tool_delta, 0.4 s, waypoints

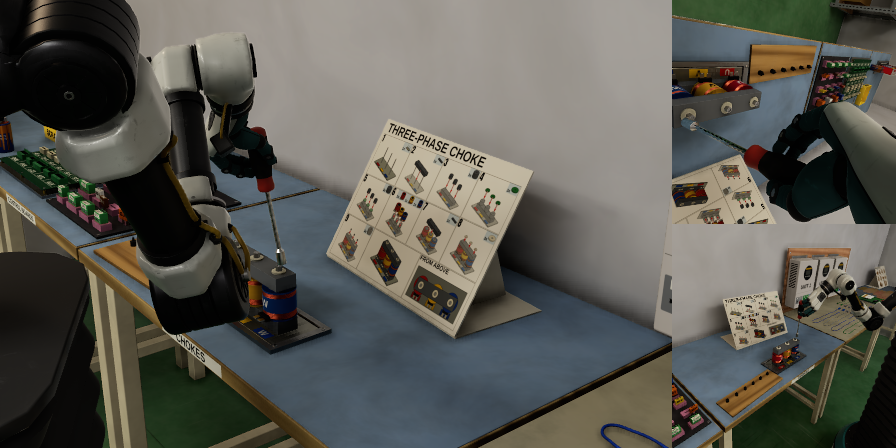R -117 380 1268, 57 62 54, -82 40 41, 24, tips 14 31 124, 24 70 125, 6 69 125, -10 43 56, -22 42 51. Base. Camera 663, 0 35 94, 100 1 0

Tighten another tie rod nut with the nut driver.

R500502499478489475485t502524491i499489497m500486495r500500500l501498502 B500500500
